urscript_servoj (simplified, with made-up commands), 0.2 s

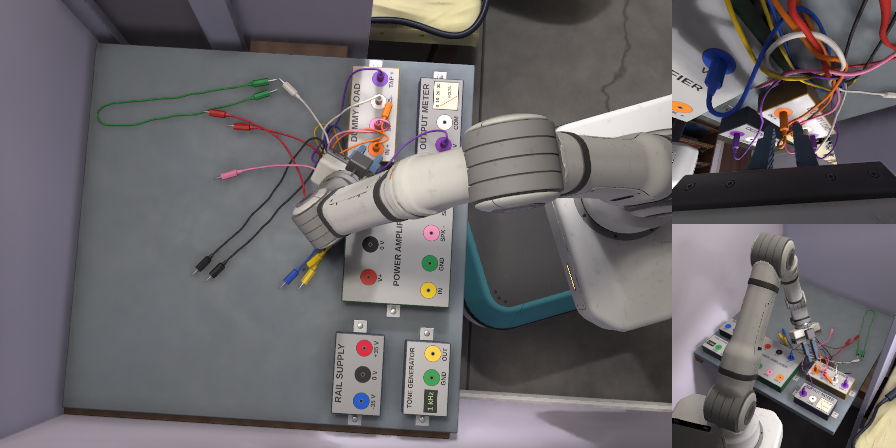R joints 9 38 113 145 -60 -26, 441 -169 87, -46 -43 -78, 68 -73 0, 21. Torso joints 507. Base. Camera 551 51 1427, -2 -9 -100, -96 27 -1
servoj([0.1509, 0.6690, 1.9708, 2.5393, -1.0529, -0.4498])
rq_move(207)
set_torso([0.507])
set_base([0.000, 0.000, 0.0000])

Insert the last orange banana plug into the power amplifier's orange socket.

servoj([0.1335, 0.5864, 1.9791, 2.5296, -1.0549, -0.4673])
set_base([0.000, 0.000, -0.0004])
